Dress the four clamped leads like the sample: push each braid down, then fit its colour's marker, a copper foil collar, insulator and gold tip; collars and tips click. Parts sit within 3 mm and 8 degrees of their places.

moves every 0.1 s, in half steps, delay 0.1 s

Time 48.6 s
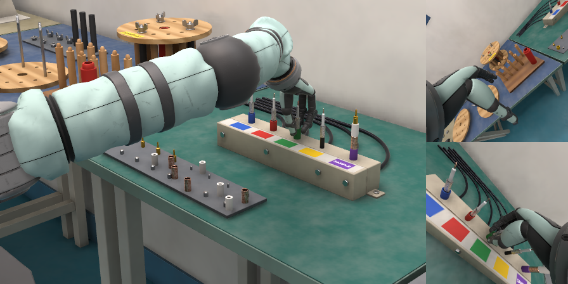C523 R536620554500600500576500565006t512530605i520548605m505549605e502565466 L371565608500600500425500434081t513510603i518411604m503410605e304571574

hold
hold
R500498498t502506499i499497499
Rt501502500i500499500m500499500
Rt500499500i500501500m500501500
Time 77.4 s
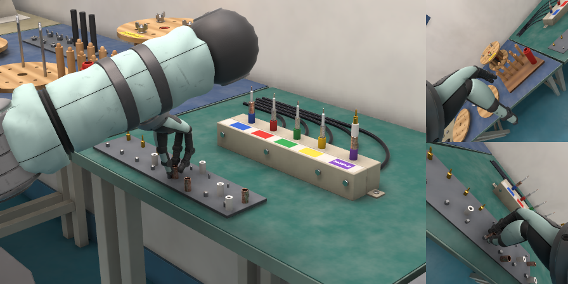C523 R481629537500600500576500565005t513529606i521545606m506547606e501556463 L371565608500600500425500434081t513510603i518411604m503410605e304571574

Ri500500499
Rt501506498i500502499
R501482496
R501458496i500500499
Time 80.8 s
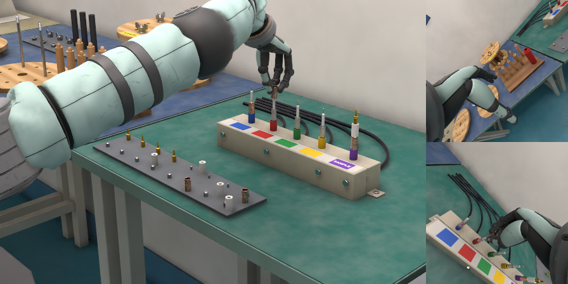C523 R526604565500600500576500565004t513531604i520546605m505548605e494559476 L371565608500600500425500434081t513510603i518411604m503410605e304571574

R498542498
R499534496
R499520496
R499510496
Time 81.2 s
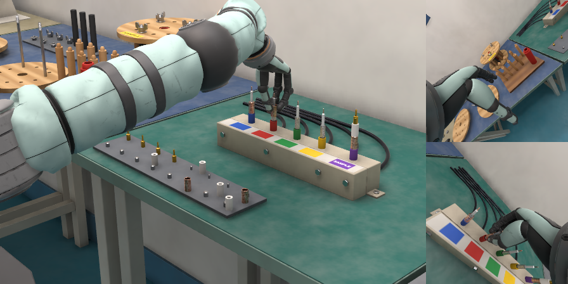C523 R526613565500600500576500565004t513531604i520546605m505548605e495563476 L371565608500600500425500434081t513510603i518411604m503410605e304571574

hold
hold
hold
Rt499503499i500498500m500498499
Rt500501500i500500501m500500501
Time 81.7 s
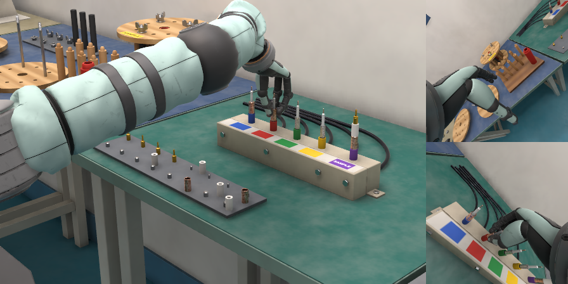C523 R526614565500600500576500565003t513531604i520546605m505548605e495564476 L371565608500600500425500434081t513510603i518411604m503410605e304571574

Rt500499500i500501500m500501500
Rt500498500i500502499m500502500
Rt500498500i500503499m500502499
Rt500498500m500502500
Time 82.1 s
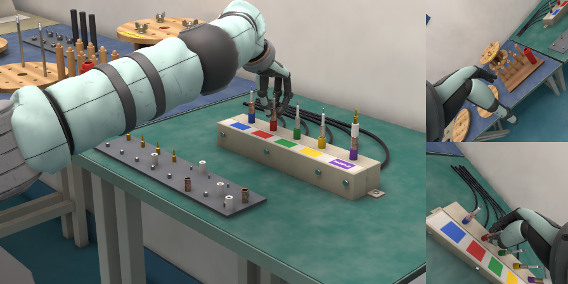C523 R526614565500600500576500565006t513530604i520547605m505549605e495564476 L371565608500600500425500434081t513510603i518411604m503410605e304571574

Rm500502500
Ri500502500m500501500
Rt500499500
Rt500499500
R501490496
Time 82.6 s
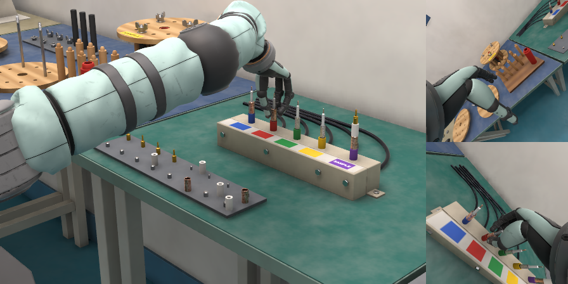C523 R526615565500600500576500565011t513528604i520551605m505552605e495564476 L371565608500600500425500434081t513510603i518411604m503410605e304571574

R499478496t500499500m501501500
R497474495
R495478495
R495484495i500501500
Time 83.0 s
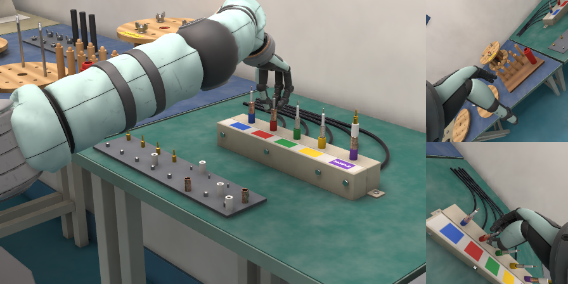C523 R526611565500600500576500565012t513527604i520551605m506552605e495562476 L371565608500600500425500434081t513510603i518411604m503410605e304571574

hold
hold
hold
Rt500504500i500497500m500496500
R499496494
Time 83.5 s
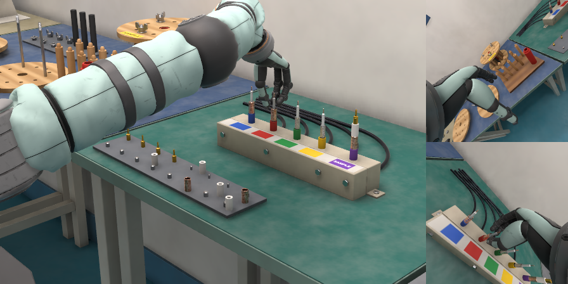C523 R526610565500600500576500565013t513527604i520552605m506552605e495561475 L371565608500600500425500434081t513510603i518411604m503410605e304571574

Rt500504500m500496500
R499498496t499500500i499500500m499500500
Rt500504499i499499500m500498499
Rt501508497i499497499m500496498
